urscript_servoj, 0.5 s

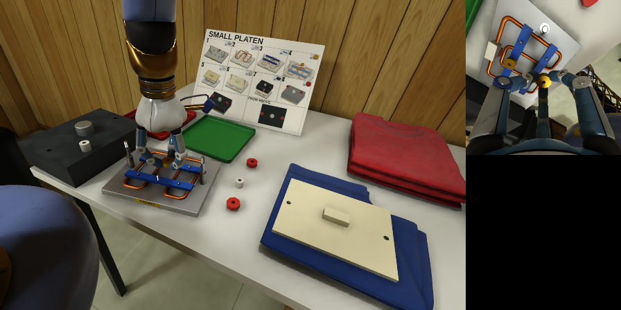R joints 46 40 56 128 -55 41 -145, 416 2 100, 0 -1 -100, -97 -26 0, 19, tips 0 -18 146, 16 9 146, -15 8 146. Torso joints 579. Camera 109 -271 416, 74 30 -60, 42 -90 7
servoj([0.8085, 0.7057, 0.9734, 2.2315, -0.9683, 0.7206, -2.5389])
rq_move(220)
set_thumb([0.000, -0.018, 0.146])
set_index([0.016, 0.009, 0.146])
set_middle([-0.015, 0.008, 0.146])
set_torso([0.579])

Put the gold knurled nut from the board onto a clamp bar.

servoj([0.7717, 0.7652, 1.0414, 2.2375, -1.0534, 0.7698, -2.7593])
rq_move(247)
set_thumb([0.000, -0.008, 0.142])
set_index([0.003, 0.000, 0.139])
set_middle([-0.001, 0.002, 0.139])
